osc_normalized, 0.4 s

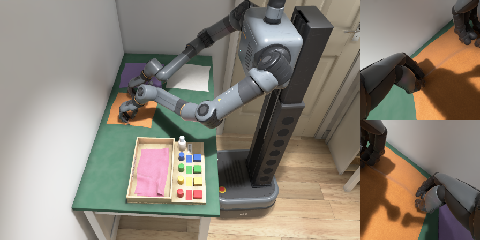R 644 -167 16, 1 1 -100, 99 -15 1, 7, tips 17 38 122, 25 60 124, 6 63 124, -14 59 121. L 670 -3 15, 2 -1 -100, -99 16 -2, 5, tips 18 -37 122, 24 -58 123, 6 -60 123, -14 -59 121. Base. Camera 460 1026 1051, -3 -69 -72, -100 5 0

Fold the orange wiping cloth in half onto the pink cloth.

[0.000, 0.000, 0.002, 0.000, 0.000, 0.000, 0.89, 0.000, -0.002, 0.003, -0.001, -0.001, -0.001, 0.000, -0.006, -0.002, 0.001, -0.007, 0.000, 0.000, 0.000, 0.000, 0.000, 0.000, 0.000, 0.85, 0.003, -0.019, 0.000, 0.001, 0.010, -0.002, 0.000, 0.013, 0.001, 0.003, 0.015, 0.000, 0.000, 0.000, 0.000]
